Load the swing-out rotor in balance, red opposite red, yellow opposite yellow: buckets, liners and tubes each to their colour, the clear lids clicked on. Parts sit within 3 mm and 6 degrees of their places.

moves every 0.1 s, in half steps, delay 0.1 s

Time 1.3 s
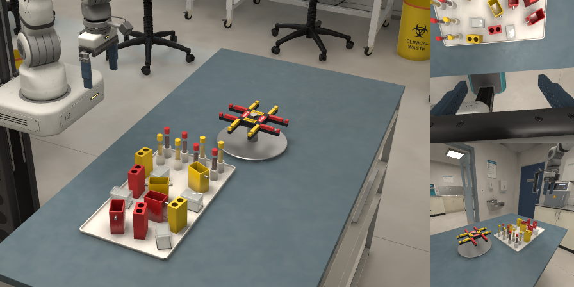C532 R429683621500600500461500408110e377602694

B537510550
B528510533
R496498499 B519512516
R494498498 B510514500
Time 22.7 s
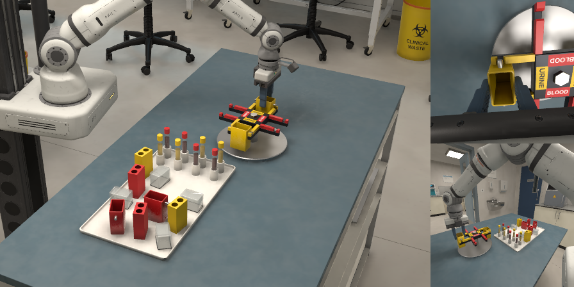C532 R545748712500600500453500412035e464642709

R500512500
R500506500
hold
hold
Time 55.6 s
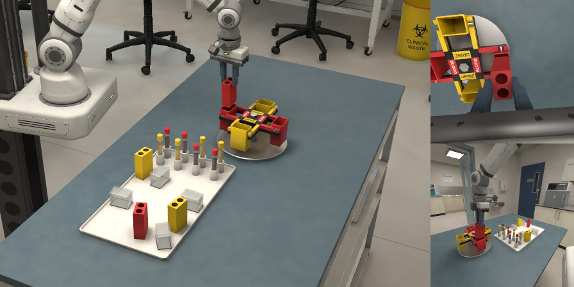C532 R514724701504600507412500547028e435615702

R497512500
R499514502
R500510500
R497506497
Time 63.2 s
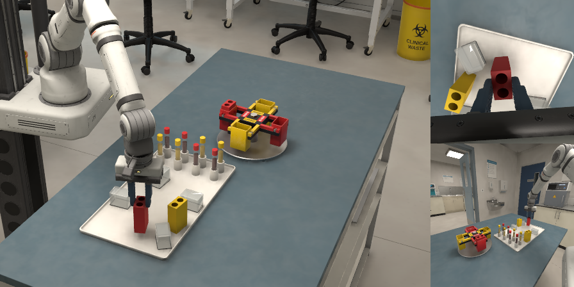C532 R457746575500600500400500509028e420634641

R560434566503506500500
R570448576503508500500
R573456579501508498500
R573464582503508500500
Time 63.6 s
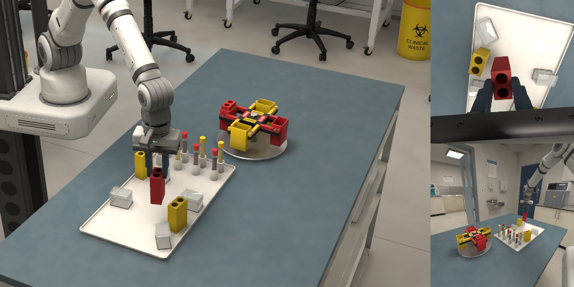C532 R469732587500600501401500514028e422626651

R575468583503510500500
R577472583503510500500
R577474583501508498500
R575478583501508498500
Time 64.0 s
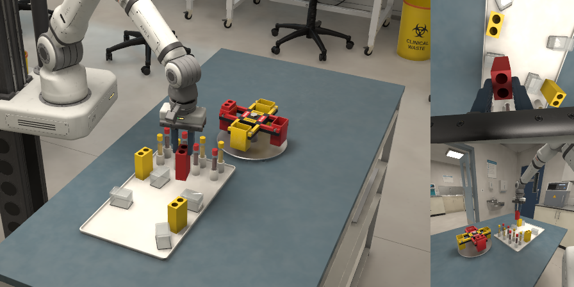C532 R484725604500600502402500521028e427622661

R576480584503508500500
R576480584503510500500
R579484584503510500500
R578486585503510497500
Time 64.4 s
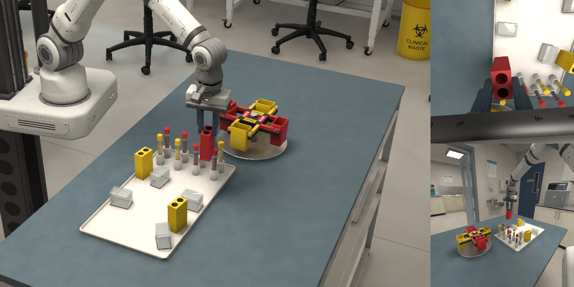C532 R500721622500600503404499527028e433622669

R578488585503508497500
R576490584501508498500
R576492584503510500500
R578494585503510500500
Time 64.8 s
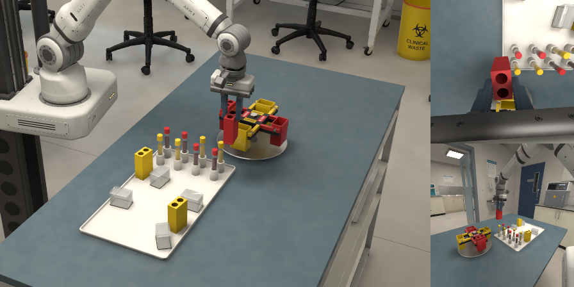C532 R516719639502600504406500533028e440624676

R578494585501508498500
R578498585501508498500
R578502585503510497500
R578506585504510498500
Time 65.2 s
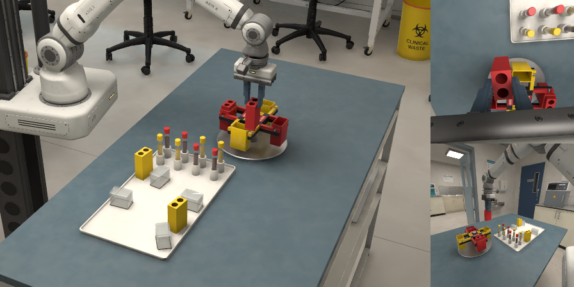C532 R533718657502600505408500539028e449629683

R577508583503508500500
R570516576501508498500
R558524565501508498500
R536524542
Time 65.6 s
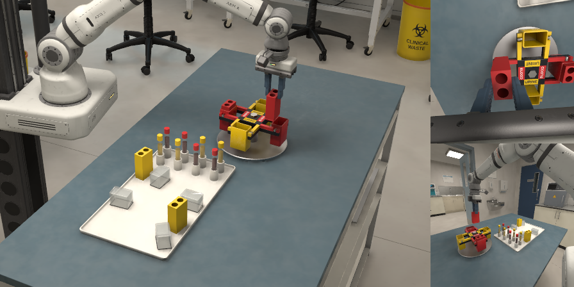C532 R547719672503600507410499544028e459637689

R519520521501502498500
R508512506
R502504501
hold
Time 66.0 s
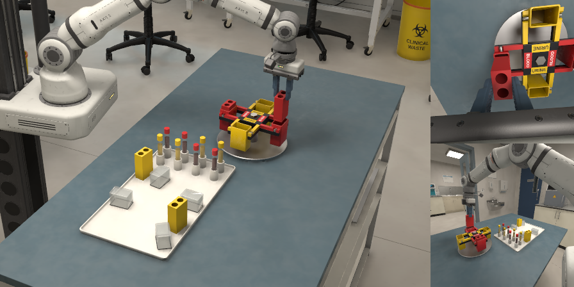C532 R554724680504600507412500547028e463642692

hold
hold
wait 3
R497504500
R497510503
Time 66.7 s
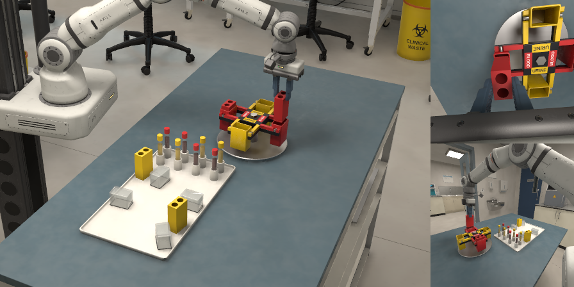C532 R554724680504600507412500547028e463642692

R499512502
R500510500
R498506496500498500500
R497506495
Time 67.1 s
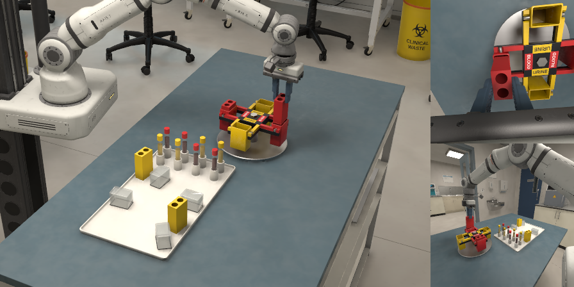C532 R554727680504600507412500547028e464643692

R498512499497500500500
R501522506493500502500
R504536508491500505500
R504550508491500505500
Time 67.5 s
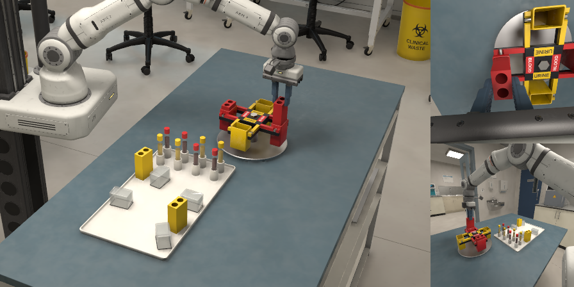C532 R554730681503600504411500546028e464644692

R502558504492500504500
R500558503
R499544502
R499528502
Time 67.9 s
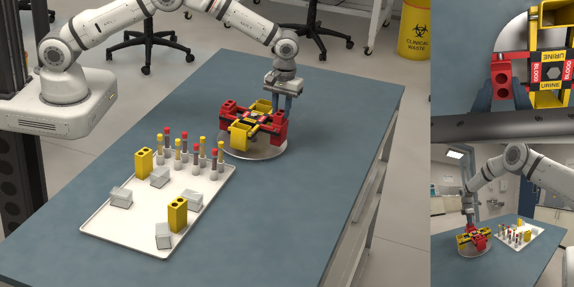C532 R554742681500600500412500547028e468649694

R499512502
R500504500
hold
hold
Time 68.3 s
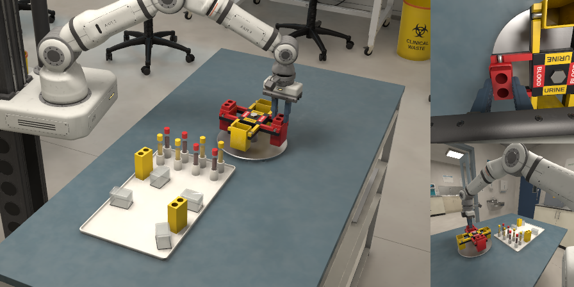C532 R554745681501600500412501547028e469651694

hold
R499498502500500500510
hold
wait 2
R498500499
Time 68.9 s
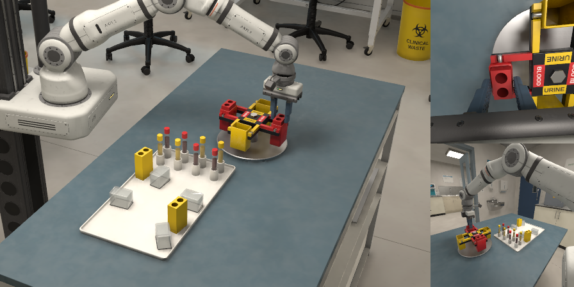C532 R554745682500600500412500547038e469651694

hold
hold
hold
R496482499
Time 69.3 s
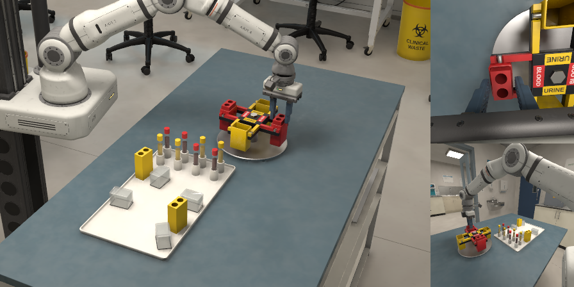C532 R554745681500600500412500547038e469651694

R488468496500500500506
R457462483500502500500
R423470469
R400478458500502500500
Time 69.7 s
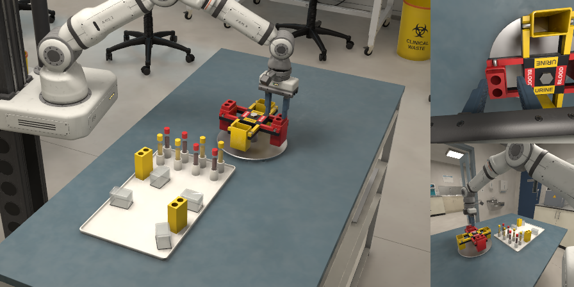C532 R548739679500600500412500547044e466645693

R391486456500502500500
R389494457502504501500
R389496457
R390500455
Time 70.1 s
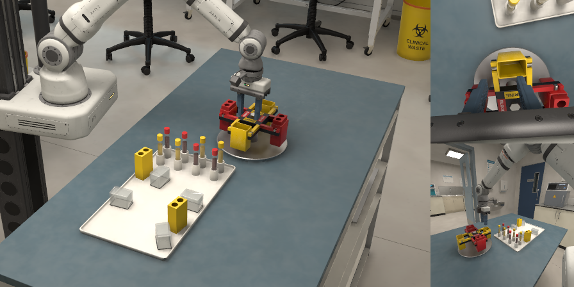C532 R529737671501600500413501549044e452630689

R390502455499502502500
R390504455499504502500
R390506455
R391508456500502500500
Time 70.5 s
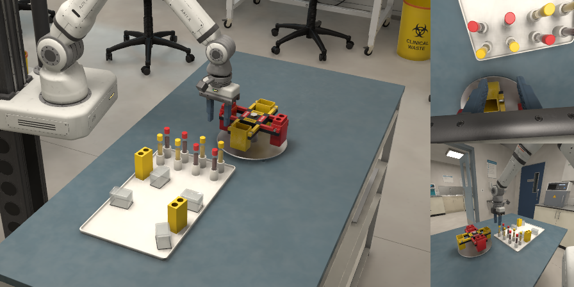C532 R503737661501600500414501551044e438620686

R391508456500504500500
R391510456
R389512457
R391516456500502503500
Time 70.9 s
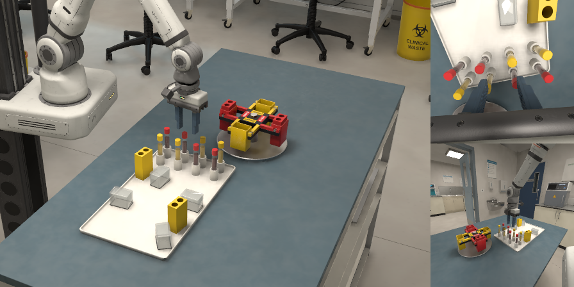C532 R483739653501600500415501552044e426613683

R393516458
R400520458499502502500
R411522464499502502500
R438520476499502502500
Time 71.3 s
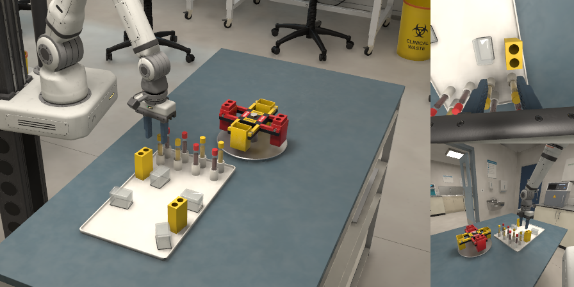C532 R459744643501600500415501553044e417610679

R463516486
R485512493
R494508498
hold
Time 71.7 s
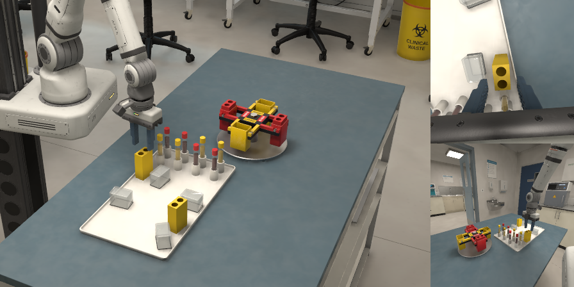C532 R452747640500600500416500554044e415611675

R500500500
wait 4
R502500501
hold
hold
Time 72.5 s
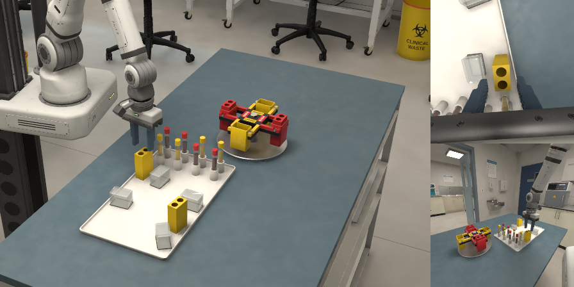C532 R452747640500600500416500554044e415611675

hold
R500514500500502500500
R500526500
R500532500
R501528498
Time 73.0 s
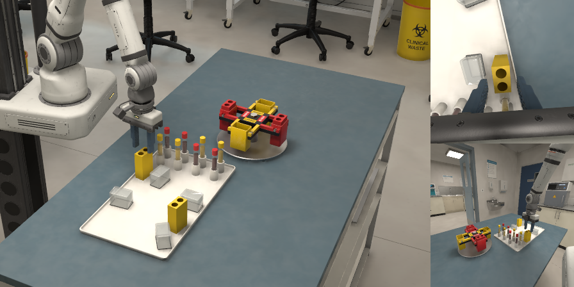C532 R452750640500600500416500555044e417612674

R500518500
hold
hold
R500498500501500498460
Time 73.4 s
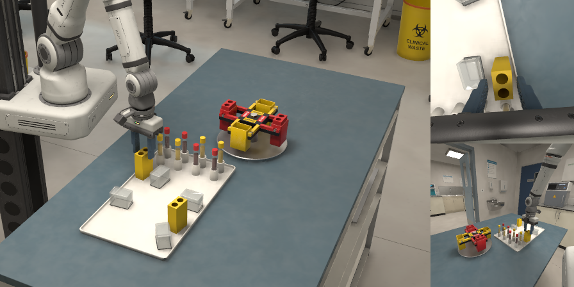C532 R452754640500600500416500555044e419614671

R500498500501500498460
R498500499500500500460
R499500502500500500460
R500500500500500500467
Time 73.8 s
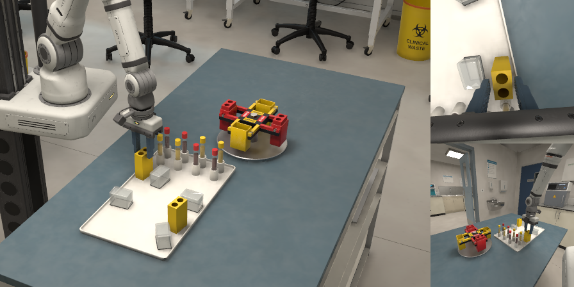C532 R452754640501600500416500555033e419614671

hold
hold
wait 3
R500484500
R500462500
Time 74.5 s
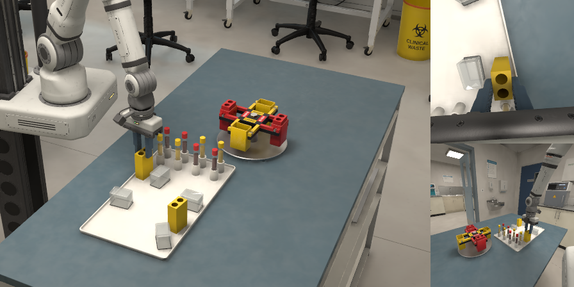C532 R452754640501600500416500555028e419614671

R500432500
R502408501500498500500
R513400506500490500500
R528408513500482500500
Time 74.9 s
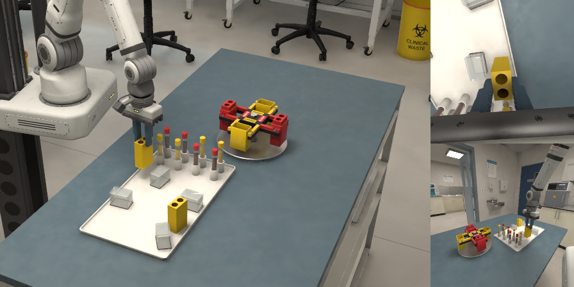C532 R452741640501600500416501554028e411608679

R545432518502472501500
R554454523503466500500
R560470525503462500500
R560476525501462498500
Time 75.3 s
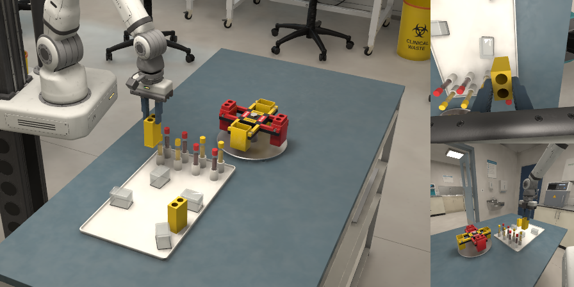C532 R460726644500600501408500538028e407605686

R560480525503462500500
R560484525503460500500
R560488525503460500500
R558488526501462498500
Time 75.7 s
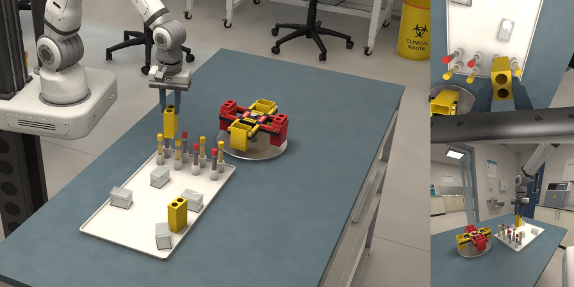C532 R473722649500600503401500511028e411606687

R558488526501462498500
R560492525503462500500
R560494525503462500500
R560496525503462500500
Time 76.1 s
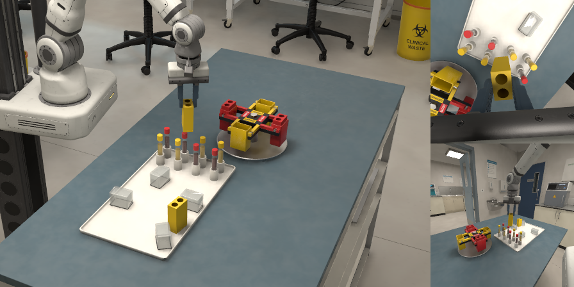C532 R485719654499600504401500483028e418608687

R558494526503462500500
R558496526502462501500
R560498525502460501500
R558500523501460498500
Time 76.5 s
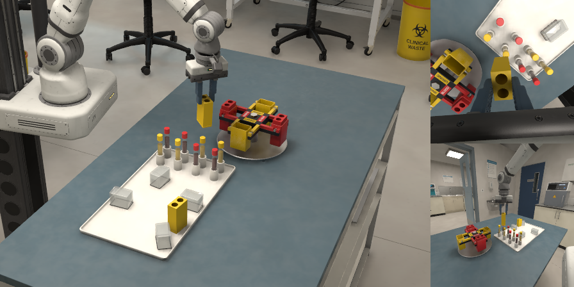C532 R497719660498600505410500457028e426612688

R557502525501462498500
R557502525502462501500
R560504525502462501500
R560508525502462501500
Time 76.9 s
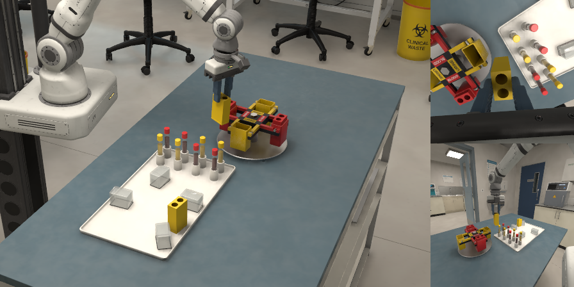C532 R508719664496600505423500436028e435617688

R558514523502462501500
R554518523502464501500
R539520516500474500500
R521516509500486500500
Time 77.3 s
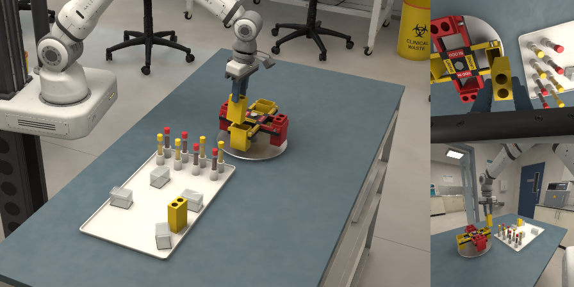C532 R520721669493600504444500417028e445623689

R507510503500494500500
R502506501
R500502500
hold
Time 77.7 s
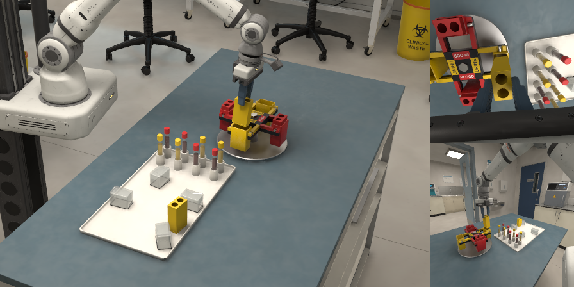C532 R525724671493600504453500412028e448626689

hold
hold
R502506501
R500512503
R500512503
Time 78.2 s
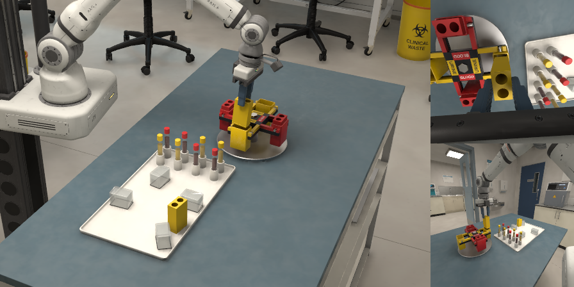C532 R525725671493600504452500412028e448626689

R500508500
R503506500
R504506498
R501512498498500496500
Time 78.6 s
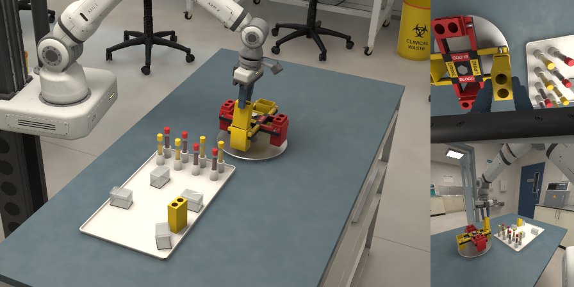C532 R525727671493600504452500412028e449627689

R496520502498500493500
R492534504496500492500
R492550504495500491500
R493560502
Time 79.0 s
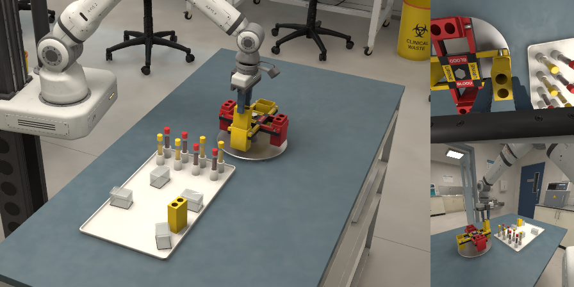C532 R524733672497600502452500412028e449627690

R496558502498500496500
R499544502
R500528500
R500514500
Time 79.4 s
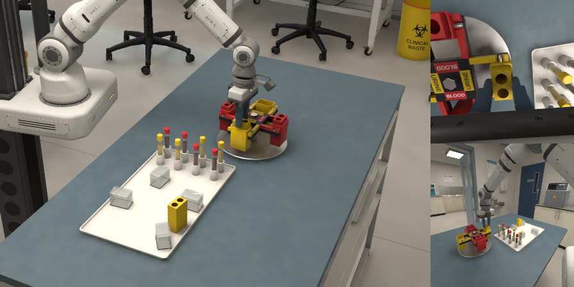C532 R524743672500600500452500412028e451629689

hold
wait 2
R499500502500500500510
R500500500
hold
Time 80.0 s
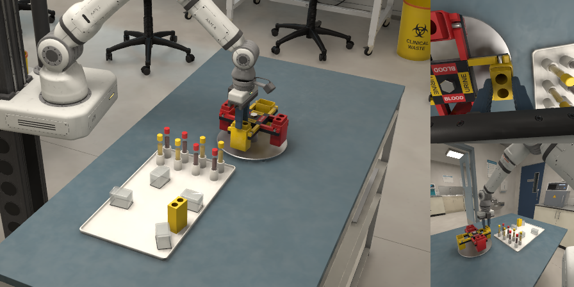C532 R524745672500600500452500412028e452630689

hold
hold
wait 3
R498482499500498500500
R496464492500496500506
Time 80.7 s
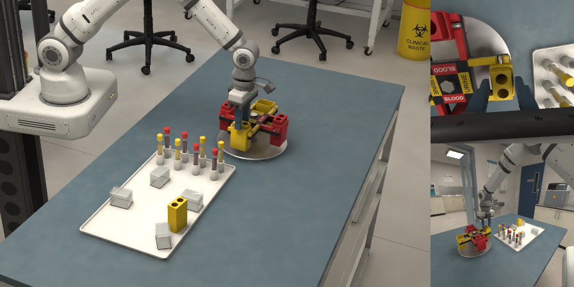C532 R524745672500600500452500412038e452630689

R483450466500484500500
R469450439500472500500
R461462417500464500500
R456478414500460500500
